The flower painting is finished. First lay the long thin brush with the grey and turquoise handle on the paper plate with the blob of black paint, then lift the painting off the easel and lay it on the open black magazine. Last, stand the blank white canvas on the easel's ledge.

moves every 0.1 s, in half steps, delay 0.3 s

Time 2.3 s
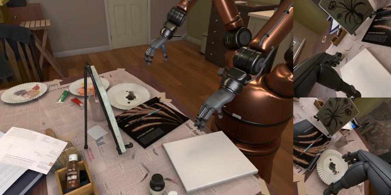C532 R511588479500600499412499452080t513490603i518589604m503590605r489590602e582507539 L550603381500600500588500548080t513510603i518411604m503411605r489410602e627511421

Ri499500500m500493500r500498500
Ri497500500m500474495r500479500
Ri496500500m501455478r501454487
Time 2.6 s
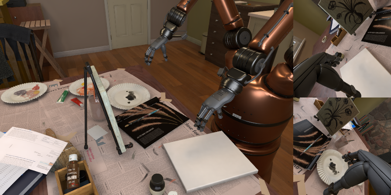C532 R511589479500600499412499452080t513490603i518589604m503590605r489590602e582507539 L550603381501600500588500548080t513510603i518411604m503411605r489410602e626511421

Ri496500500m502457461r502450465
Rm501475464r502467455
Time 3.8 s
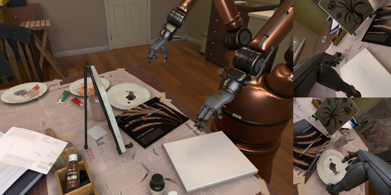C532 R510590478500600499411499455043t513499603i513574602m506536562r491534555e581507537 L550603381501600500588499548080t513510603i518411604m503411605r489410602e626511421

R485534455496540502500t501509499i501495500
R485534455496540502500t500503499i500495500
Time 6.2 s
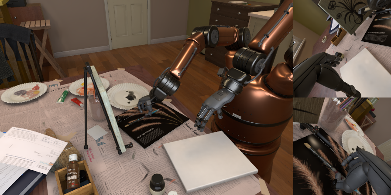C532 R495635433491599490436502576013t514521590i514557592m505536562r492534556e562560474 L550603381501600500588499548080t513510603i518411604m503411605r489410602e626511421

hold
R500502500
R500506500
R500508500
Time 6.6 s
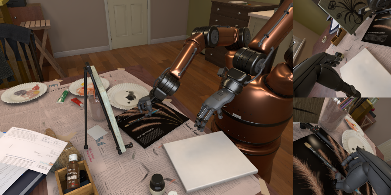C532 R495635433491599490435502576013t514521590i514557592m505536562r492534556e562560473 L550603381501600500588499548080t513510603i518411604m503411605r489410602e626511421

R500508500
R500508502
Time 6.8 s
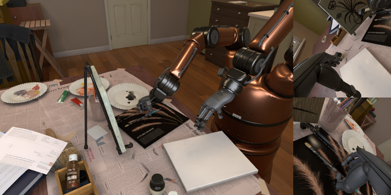C532 R495635433491599490435502576013t514521590i514557592m505536562r492534556e562560473 L550603381501600500588499548080t513510603i518411604m503411605r489410602e626511421

R500510502
R502510500
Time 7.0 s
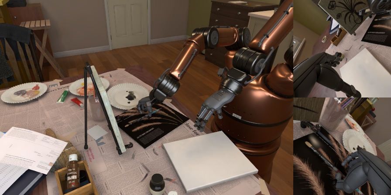C532 R495636433491599490435502576013t514521590i514557592m505536562r492534556e562561473 L550603381501600500588499548080t513510603i518411604m503411605r489410602e626511421

R502510500
R500510500
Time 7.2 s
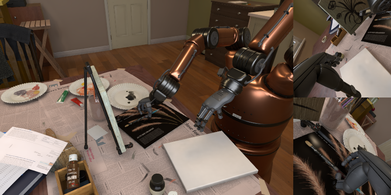C532 R495637433491599490435502576013t514521590i514557592m505536562r492534556e562562473 L550603381501600500588499548080t513510603i518411604m503411605r489410602e626511421

R500510500
R500498500
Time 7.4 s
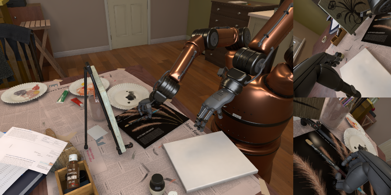C532 R495638433491599490436502576013t514521590i514557592m505536562r492534556e562562473 L550603381501600500588499548080t513510603i518411604m503411605r489410602e626511421

Rt500500501
hold
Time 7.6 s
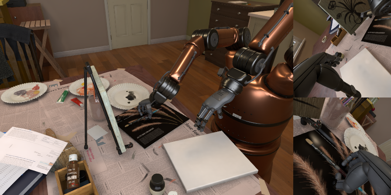C532 R495639433490599490436501576013t514521590i514557591m505536562r492534556e562563473 L550603381501600500588500548080t513510603i518411604m503411605r489410602e626511421

hold
hold
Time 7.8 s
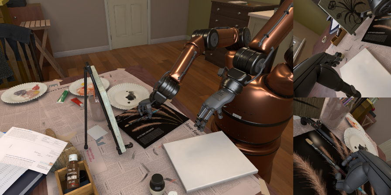C532 R495639433490599490436502576013t514521590i514557591m505536562r492534556e562563473 L550603381501600500588499548080t513510603i518411604m503411605r489410602e626511421

hold
Rt501505500i501495501
hold
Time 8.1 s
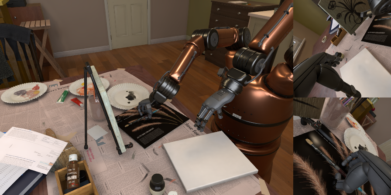C532 R495639433491599490435502576013t514521591i514557591m505536562r492534556e562563473 L550603381501600500588499548080t513510603i518411604m503411605r489410602e626511421

Ri501495500
R502502498t500502500i500495500
Ri500495500
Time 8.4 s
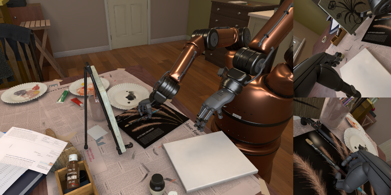C532 R495639433491599490435502576010t514523591i515555592m505536562r492534556e562563473 L550603381501600500588499548080t513510603i518411604m503411605r489410602e626511421

Rt500502500i500495500
Rt500502500i501495500
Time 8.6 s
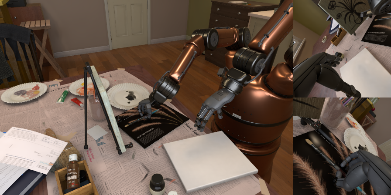C532 R495639433491599490435502576006t515526591i515552592m505536562r492534556e562563473 L550603381501600500588499548080t513510603i518411604m503411605r489410602e626511421

Rt500503500i501495500
R500502502t500504500i501495500
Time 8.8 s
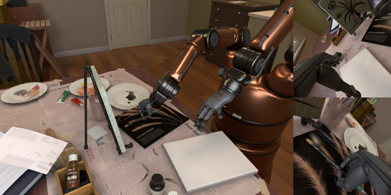C532 R495639433490599490435502576004t515527591i515550592m505536562r492534556e562563473 L550603381501600500588499548080t513510603i518411604m503411605r489410602e626511421

Rt500501499i500499499
Rt500503497i500497497m500500498r500500498
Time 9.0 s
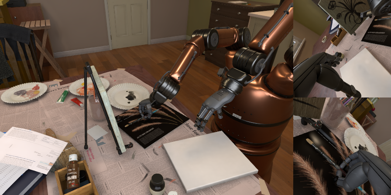C532 R495639433491599490435502576001t515528591i516547592m505536562r492534556e562563473 L550603381501600500588499548080t513510603i518411604m503411605r489410602e626511421

Rm500500497
R500500500t500505498i500496498r500500497
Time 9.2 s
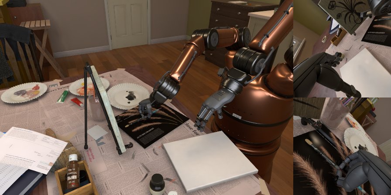C532 R495639433490599490435502576000t515528591i516545592m505536562r492534556e562563473 L550603381501600500588499548080t513510603i518411604m503411605r489410602e626511421

Rm500500497
hold
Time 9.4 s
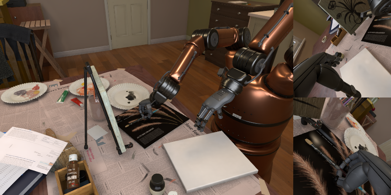C532 R495639433491599490435502576000t515528590i516545591m505536561r492534555e562563473 L550603381501600500588499548080t513510603i518411604m503411605r489410602e626511421

Ri501496499m500500497r500500498
hold
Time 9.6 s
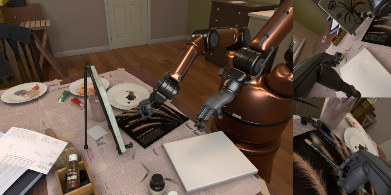C532 R495639433491599490436502576000t515528590i516545591m506536559r492534553e562563473 L550603381501600500588499548080t513510603i518411604m503411605r489410602e626511421

hold
R500498500t501504499m500500498r500500498
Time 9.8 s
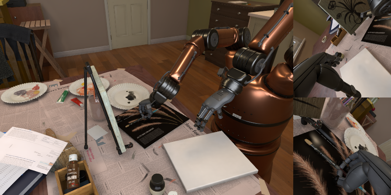C532 R495639433491599490435502576000t514529590i516545591m506537558r492534552e562563473 L550603381501600500588499548080t513510603i518411604m503411605r489410602e626511421

R498492502
R498482504
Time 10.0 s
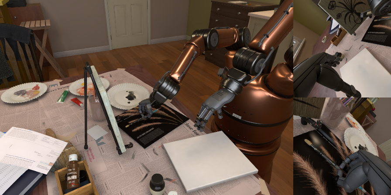C532 R495639433491599490436502576000t514529590i516545592m506537557r492534551e562563473 L550603381501600500588499548080t513510603i518411604m503411605r489410602e626511421

R497472508
R495460514m500501499r500501499
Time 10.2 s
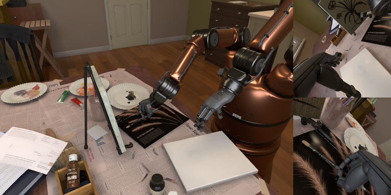C532 R495639433491599490435502576000t514529590i516545592m506536556r492534550e562563473 L550603381501600500588499548080t513510603i518411604m503411605r489410602e626511421

R490450521
R485452535
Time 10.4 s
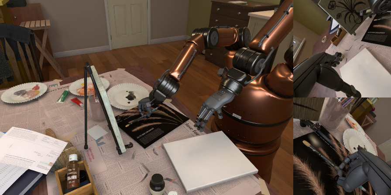C532 R495636433491599490435502576000t515529590i516545592m506537555r492534549e562562473 L550603381501600500588499548080t513510603i518411604m503411605r489410602e626511421

R478462551502500498500
R471476568
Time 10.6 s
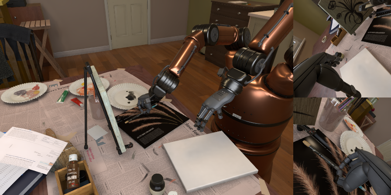C532 R494632435491599490435502576000t515529590i516545592m506537554r492535549e562558474 L550603381501600500588499548080t513510603i518411604m503411605r489410602e626511421

R466488580502500498500
R461496589502500496500
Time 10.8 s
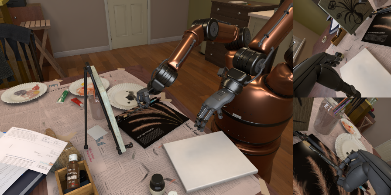C532 R492627439491599490435502576000t515529590i516545592m506537554r492535548e561553477 L550603381501600500588499548080t513510603i518411604m503411605r489410602e626511421

R459500591502500496500
R459502593
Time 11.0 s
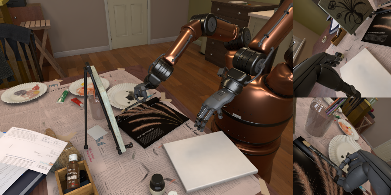C532 R489625447491599491435501576000t515529590i516545592m506537554r492535548e560549481 L550603381501600500588499548080t513510603i518411604m503411605r489410602e626511421

R461502593502500498500e476488554
R461502591504500496500
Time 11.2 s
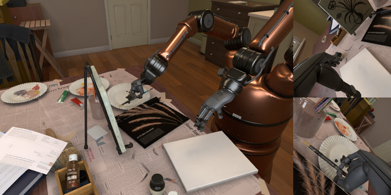C532 R486625454492599491435502576000t515529590i516545592m506537554r492535548e558546486 L550603381501600500588499548080t513510603i518411604m503411605r489410602e626511421

R462504587
R466510576502500498500
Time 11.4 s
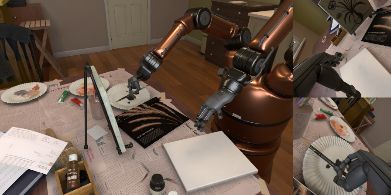C532 R480625466493599492435502576000t515529590i516545592m506537554r492535548e555544492 L550603381501600500588499548080t513510603i518411604m503411605r489410602e626511421

R476518558
R483528539
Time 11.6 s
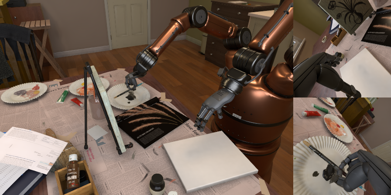C532 R476626476495600494435502576000t515529590i516545592m506537554r492535548e553544497 L550603381501600500588499548080t513510603i518411604m503411605r489410602e626511421

R490532521
R497530508
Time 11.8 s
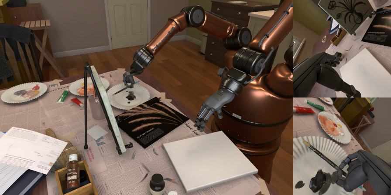C532 R473627484495600494435501576000t515529590i516545592m506538554r492535548e551544502 L550603381501600500588499548080t513510603i518411604m503411605r489410602e626511421

R500522502
R502514500
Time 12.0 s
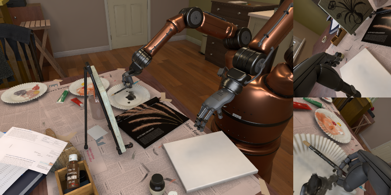C532 R471629487495600494435501576000t515529590i516545592m506537554r492535548e550545503 L550603381501600500588499548080t513510603i518411604m503411605r489410602e626511421

hold
R500502498
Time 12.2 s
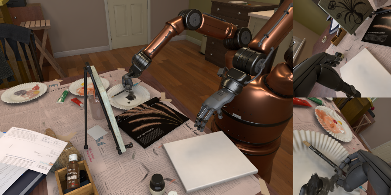C532 R471633488495600494435501576000t515529590i516545592m506537554r492535548e549547503 L550603381501600500588499548080t513510603i518411604m503411605r489410602e626511421

hold
R500500500500500498500
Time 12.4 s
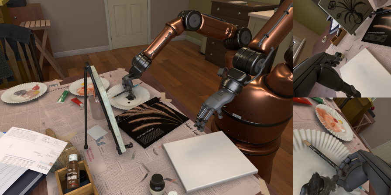C532 R471635488495600494435501576000t515529590i516545592m506537554r492535548e549548503 L550603381501600500588499548080t513510603i518411604m503411605r489410602e626511421

hold
hold
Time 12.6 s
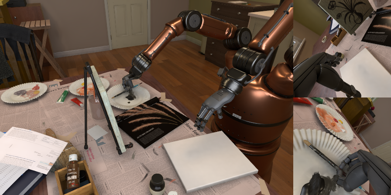C532 R471635488495600494435501576000t515529590i516545592m506537554r492535548e549548503 L550603381501600500588499548080t513510603i518411604m503411605r489410602e626511421

Rt501503499 L498498500502500502500
Rt500501500i500499499 L496498500504500504500
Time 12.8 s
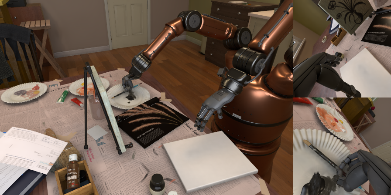C532 R471635488496600494435502576000t515529590i516545592m506538554r492535548e548549503 L550603381501600500588499548080t513510603i518411604m503411605r489410602e626511421

Rt500499500i500501500 L492498501506498506500
Rt500497500i500503500 L486498503507498509500
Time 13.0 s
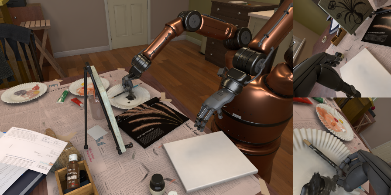C532 R471635488496600494435502576000t515529590i516545592m506537554r492535548e548549503 L550603381500600500588499548080t513510603i518411604m503411605r489410602e626511421

R500496500t500494501i500505500 L482496503509498513500
R502490500t500493501i499509500m500499503r500499503 L480496501513496515500
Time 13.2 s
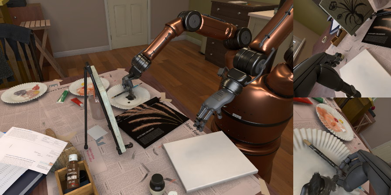C532 R471635488496600494435502576000t515529590i516545592m506538554r492535548e548549503 L549603381499600501588500548080t513510603i518411604m503411605r489410602e627511420

R504478500t500497500m500499506r500499505 L476496500515494517500
R504468500t500500499m500499506 L472496500517494519500
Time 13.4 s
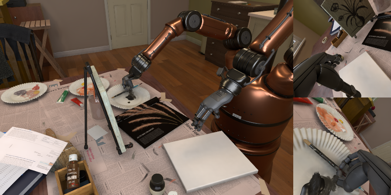C532 R471635488496600494435502576002t515527590i516547592m506537554r492535548e548549503 L547603381495600505587502549080t513510603i518411604m503411605r489410602e627512418

R508458499496500500500t500502499m500500505r500500504 L470496502517496519500
R512450495492496499500t499497500i499504500 L472496502517496519500
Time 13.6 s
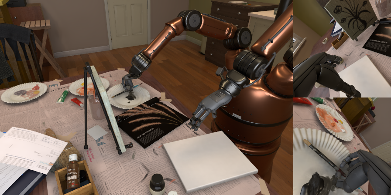C532 R471634488496600494435502576009t515523591i516552592m506537555r492534550e549548503 L544603381489599510586504551080t513510603i518411604m503411605r489410602e629513415

R517450487486492499500m500500502r500500502 L472496504516496521500
R522454478480490497500t499495500i499505499 L472496502516494521500
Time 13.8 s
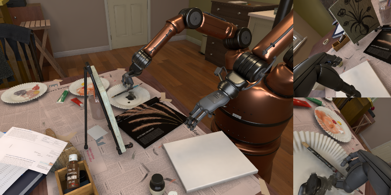C532 R472630488496600494435502576010t515523591i515555592m506536560r492534553e549546503 L541603382482597516585507553080t513510603i518411604m503411605r489410602e630515410

R525462466474486496500t499494500i499506499 L472496502517494519500
R525470460468482496500 L472498504517496519500
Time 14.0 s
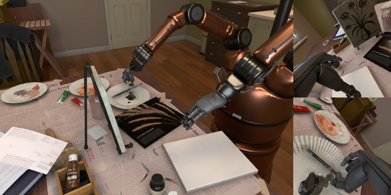C532 R473624487496599490434505575012t514522591i515557592m506536561r492534555e551541505 L538602382475594521583510555080t513510603i518411604m503411605r489410602e631517406

R525474458466482496500t499493500i499507500 L472496502516496521500
R525474456466482496500e507478547 L472498500516496521500
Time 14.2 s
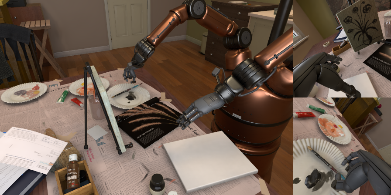C532 R476620484498598482431512571016t514519591i514560592m506536562r492534555e553536508 L534602383468591526581512557080t513510603i518411604m503411605r489410602e633521401

R525474456466482496500t499492503i499508503e504484548 L472498502517494519500
R525474456466482496500t500495502 L470498504517494519500
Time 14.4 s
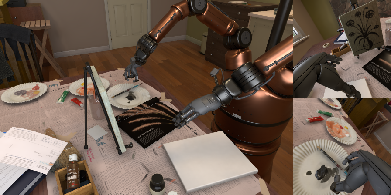C532 R478617479501595470426521564021t513516591i514563591m506536562r492534555e555532512 L531602383461586531579514559080t513510603i518411604m503411605r489410602e634524396

R525476456466482496500t500492506i500506506 L470498504516496521500
R525476454466482498500t500494505i500505505 L472498502516496521500
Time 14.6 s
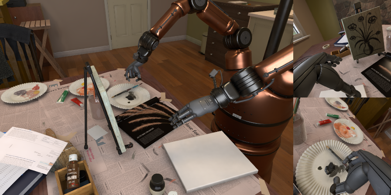C532 R481614475503592462424527558026t513513591i513566591m506536562r492534555e555530517 L528601383455582535578516561080t513510603i518411604m503411605r489410602e635529391

R521478455466482500500t500492509i500508510 L472498502517494519500
R517480457468486504500i500505505 L472498504519494519500
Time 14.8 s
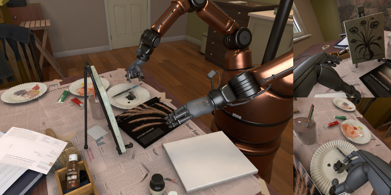C532 R484611468509585448420536547033t513508593i513572594m506536562r492534555e556528522 L524601384448575540574518564080t513510603i518411604m503411605r489410602e635534388

R507482458469492510500t502491506i500505505 L470500504518496521500
R501486458471496516500t501496503i500504502 L470500500516496521500
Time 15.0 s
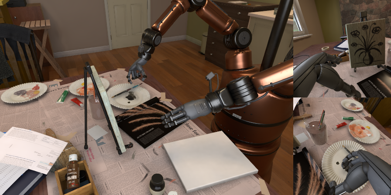C532 R487608463513578439417542536040t513503597i513576598m506536562r492534555e556528526 L521600384441569543572519567080t513510603i518411604m503411605r489410602e636541383

R495488460470498522500t500492500i500508500 L472498502517494519500
R493492461472500526500 L472498504517494519500
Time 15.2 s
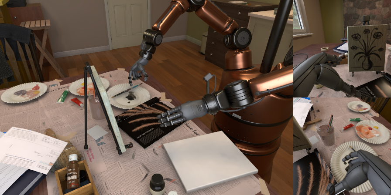C532 R488606458514571431415544528046t513499602i512580603m506536562r492534555e556528529 L517600385436561546569519570080t513510603i518411604m503411605r489410602e636547380

R493492461472502526500 L470498504516496521500
R493490459470502526500 L470500500516496521500
